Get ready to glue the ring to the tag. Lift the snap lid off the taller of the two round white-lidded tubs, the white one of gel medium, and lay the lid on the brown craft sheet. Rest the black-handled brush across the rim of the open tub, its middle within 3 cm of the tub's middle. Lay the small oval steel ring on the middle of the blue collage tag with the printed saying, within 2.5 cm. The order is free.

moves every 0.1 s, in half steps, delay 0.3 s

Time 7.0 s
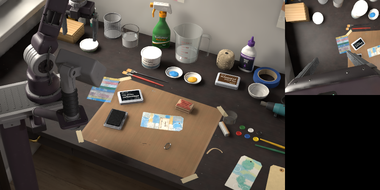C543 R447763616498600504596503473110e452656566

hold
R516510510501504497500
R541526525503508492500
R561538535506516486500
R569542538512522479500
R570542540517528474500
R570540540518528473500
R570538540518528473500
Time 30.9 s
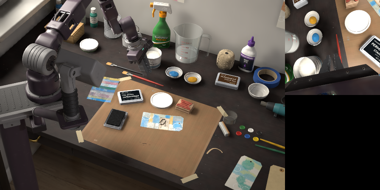C543 R513820631533595500462513409018e461704612

R419508539498502501500
R430520534
R453530523500502500500
R475530512
R493520503
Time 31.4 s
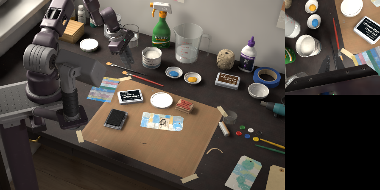C543 R493817641533594500461513409021e446701617

R498508501
hold
hold
hold
R502500499500500500479
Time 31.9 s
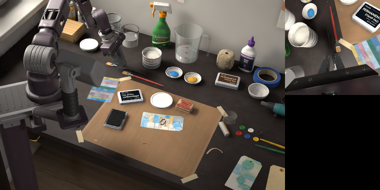C543 R487823644533594499460513409021e441706620

hold
R500500500
hold
hold
hold
R500486500
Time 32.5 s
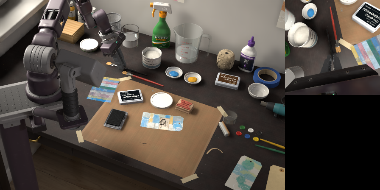C543 R487823644533594499460513409007e441706620

R503460501
R505436502
R512422506
R519428507
R528442511
R525464510
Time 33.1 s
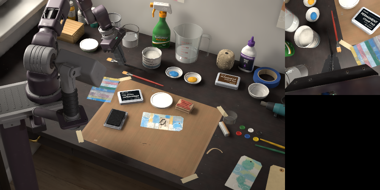C543 R487816644533594500460514409007e442700617

R514484506
hold
hold
R500500500
hold
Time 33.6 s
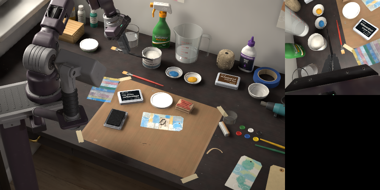C543 R492804646533594499460513409007e449692611

hold
R525500510
R551498522
R573498532501500502500
R581500534
R576508533
R562518528
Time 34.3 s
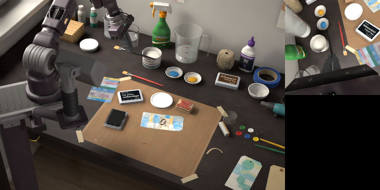C543 R497803648533594499460513409007e454694611

R539524517
R520526508
R504518505
hold
hold
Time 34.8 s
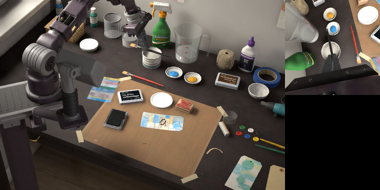C543 R513806655532595499459513410007e466707610

R500502500500500500517
hold
hold
hold
hold
hold
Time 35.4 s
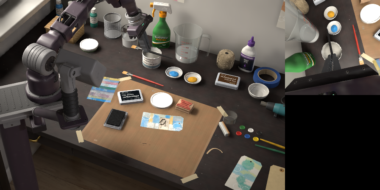C543 R514808655532595500460514409007e466708611

R499496498
R497476499
R496452495
R488434484
R479428470
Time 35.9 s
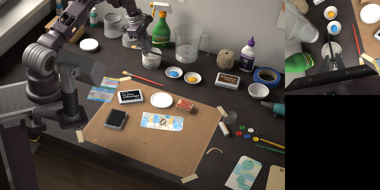C543 R514808655532595500460513409024e466708611

R470434461
R468446456
R469460459
R474470464
R485484478
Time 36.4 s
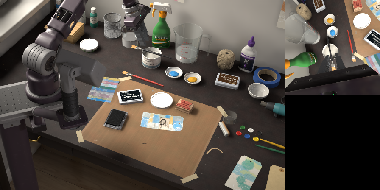C543 R510793650533595500460514410024e463693605

hold
R499500498
hold
hold
hold
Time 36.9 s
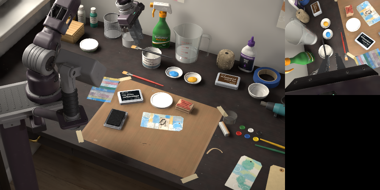C543 R505787643533595500460514409024e459683601

hold
hold
hold
hold
hold
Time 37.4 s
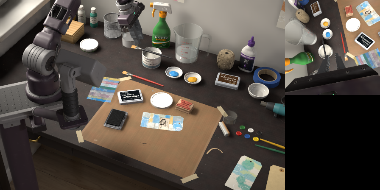C543 R505787643532595500460514409024e459684601

hold
hold
hold
hold
hold
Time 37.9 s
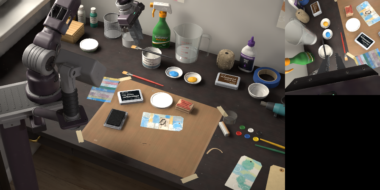C543 R505787643532595500460513409024e459684601

done
